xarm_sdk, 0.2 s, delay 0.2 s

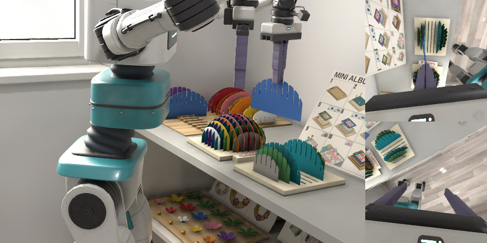R 329 -200 326, 0 0 -100, 0 -100 0, 128. L 439 170 262, 0 1 -100, -67 -74 -1, 1. Base. Camera 334 -1607 573, -9 96 -25, 99 11 4
right.set_servo_cartesian([329.1, -199.8, 325.6, 180.0, 0.0, 0.0])
right.set_gripper_position(850)
left.set_servo_cartesian([438.6, 170.1, 261.8, -179.7, 0.2, -42.4])
left.set_gripper_position(8)
base.move(0.0, 0.0, 0.0)

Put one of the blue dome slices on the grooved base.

right.set_servo_cartesian([329.2, -199.8, 325.5, 180.0, 0.0, 0.0])
left.set_servo_cartesian([488.4, 94.5, 231.8, -179.6, -0.7, -52.7])
left.set_gripper_position(1)
